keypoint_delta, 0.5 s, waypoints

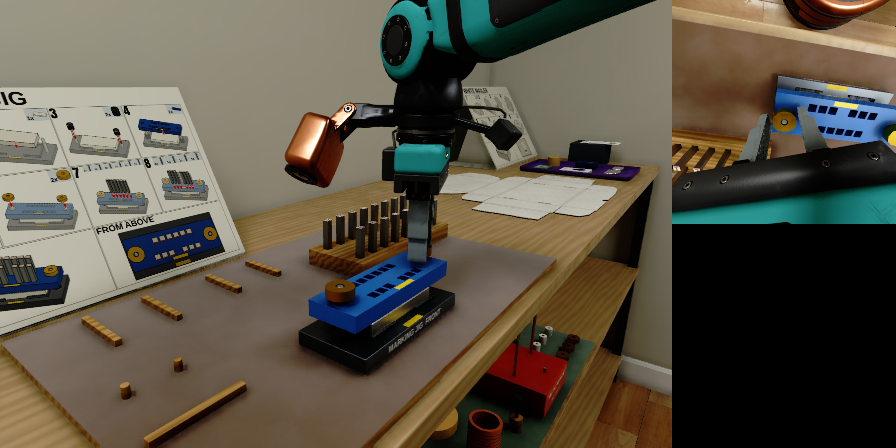R 98 176 513, 0 100 0, -31 0 -95, 35. Camera 258, 0 28 96, 100 1 0

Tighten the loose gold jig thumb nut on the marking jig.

R499499500490501467512501533
